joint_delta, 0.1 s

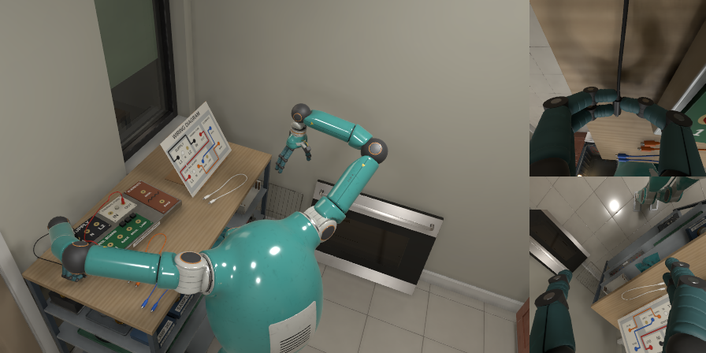R joints 7 127 26 108 -48 96 122, 320 -354 329, 0 0 -100, 0 100 0, 126, tips 0 -75 146, 12 74 147, -12 74 147. L joints 86 79 -100 68 -65 79 -59, 438 508 19, -23 -7 -97, 50 -86 -6, 4, tips 0 11 128, 12 -9 128, -12 -12 130. Torso joints 477. Base. Camera -722 527 1386, 62 -44 -64, -53 -84 7

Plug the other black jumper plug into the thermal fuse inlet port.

R498501500500500499499500 L554528514555493552559496t500486491i500509496m500513494 B500500500
